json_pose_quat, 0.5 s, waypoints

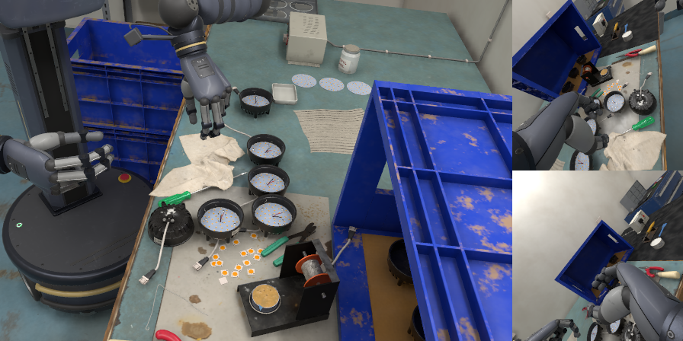R 578 -140 262, 17 98 0, 98 -17 0, 31, tips 15 24 124, 24 70 125, 6 71 125, -10 40 65, -21 39 59. L 539 84 182, 0 0 -100, -100 8 0, 37, tips 15 -21 124, 24 -73 125, 6 -73 125, -10 -40 66, -21 -39 59. Camera 1139 -360 743, -52 53 -67, 65 75 9
{"right": {"position": [0.578, -0.140, 0.262], "rotation": [0.454, -0.541, -0.455, -0.542], "gripper": 0.031, "thumb": [0.015, 0.024, 0.124], "index": [0.024, 0.070, 0.125], "middle": [0.006, 0.071, 0.125], "ring": [-0.010, 0.040, 0.065], "little": [-0.021, 0.039, 0.059]}, "left": {"position": [0.539, 0.084, 0.182], "rotation": [0.000, -0.680, 0.734, 0.002], "gripper": 0.037, "thumb": [0.015, -0.021, 0.124], "index": [0.024, -0.073, 0.125], "middle": [0.006, -0.073, 0.125], "ring": [-0.010, -0.040, 0.066], "little": [-0.021, -0.039, 0.059]}}

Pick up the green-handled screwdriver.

{"right": {"gripper": 0.036, "thumb": [0.015, 0.021, 0.125], "index": [0.023, 0.072, 0.126], "middle": [0.006, 0.073, 0.125], "ring": [-0.010, 0.040, 0.066], "little": [-0.021, 0.039, 0.060]}, "left": {"position": [0.542, 0.039, 0.064], "rotation": [0.001, -0.672, 0.740, 0.001], "gripper": 0.040, "thumb": [0.015, -0.019, 0.124], "index": [0.024, -0.075, 0.125], "middle": [0.006, -0.075, 0.125], "ring": [-0.010, -0.040, 0.067], "little": [-0.021, -0.040, 0.059]}}
